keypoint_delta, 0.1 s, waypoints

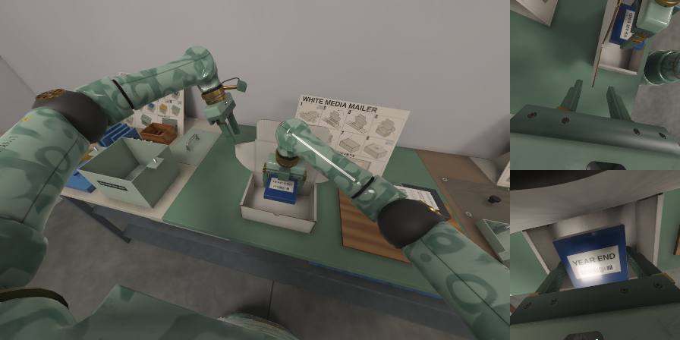R 90 452 364, -1 100 1, 97 1 -25, 101. L -71 327 482, 33 94 -9, -24 -1 -97, 45. Base. Head 14 46. Camera 1424, 0 72 70, 100 0 0

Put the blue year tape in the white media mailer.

R499523500512500496489499501 L499500500501499500500500500 B500500500 E495502
